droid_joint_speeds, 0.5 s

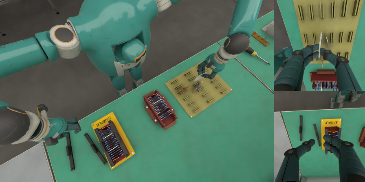R joints 80 104 -53 117 112 -98 -54, 341 -389 236, 0 0 -100, 0 100 0, 21, tips 0 -20 145, 12 18 147, -12 18 147. L joints 124 78 -122 113 -68 66 38, 405 287 120, -5 0 -100, 99 -13 -5, 0, tips 0 8 145, 12 -6 147, -12 -6 146. Torso joints 481. Base. Camera 500 -175 713, -32 17 -93, 53 85 -3

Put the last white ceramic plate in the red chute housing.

[0.00, 0.00, 0.00, 0.00, 0.00, 0.00, 0.00, 0.83, 0.000, 0.000, 0.000, 0.000, 0.000, 0.000, 0.000, 0.000, 0.000, 0.10, -0.67, 0.23, -0.28, 0.31, 0.10, 0.45, 1.00, 0.000, 0.000, 0.000, 0.000, 0.000, 0.000, 0.000, 0.000, 0.000, 0.000, 0.000, 0.000, 0.000]
